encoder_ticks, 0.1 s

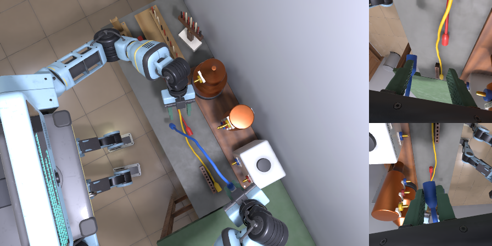R joints 121 29 -73 64 -69 105 109, 568 -170 1171, -14 36 -92, -91 -42 -2, 20. L joints 73 33 -42 102 -92 93 145, 475 104 981, -11 -57 -81, 99 -4 -10, 56. Torso joints 449. Camera 469 7 2004, 1 6 -100, 97 -26 0
3426,2375,1212,2772,1267,3248,3284,20,2880,2422,1568,3208,1005,3105,3697,56,449

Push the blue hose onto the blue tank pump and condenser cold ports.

3425,2374,1212,2772,1267,3248,3284,0,2875,2421,1566,3208,1001,3099,3699,56,449
